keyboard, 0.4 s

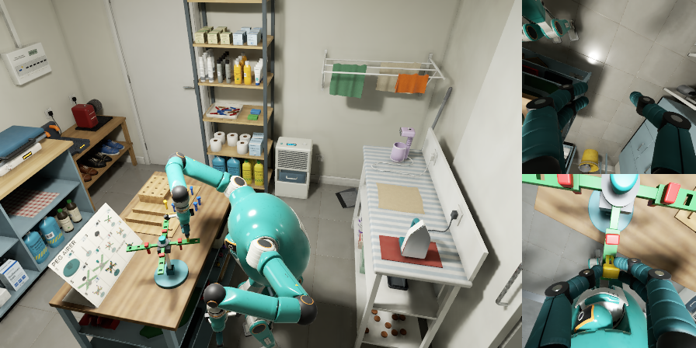R -360 1097 1084, -3 100 3, -33 -4 94, 16, tips 0 -16 145, 12 14 146, -12 19 146. L -164 1159 633, -1 100 -1, 13 -1 -99, 59, tips 0 39 145, 12 -37 146, -12 -37 146. Base. Camera 2201, -1 58 81, 100 2 0

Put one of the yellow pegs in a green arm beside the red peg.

R> a1 f22 s2 x15
